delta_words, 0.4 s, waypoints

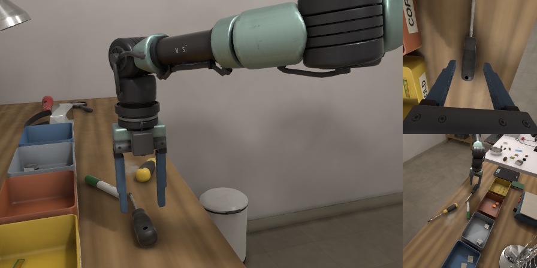R -101 303 579, 0 100 0, 95 0 31, 52. Camera 1262, 0 30 95, 100 0 0

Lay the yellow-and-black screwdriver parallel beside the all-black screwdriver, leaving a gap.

R left 17 up 17 away 140 tipnear 1 cw 14 tipleft 2 open 1
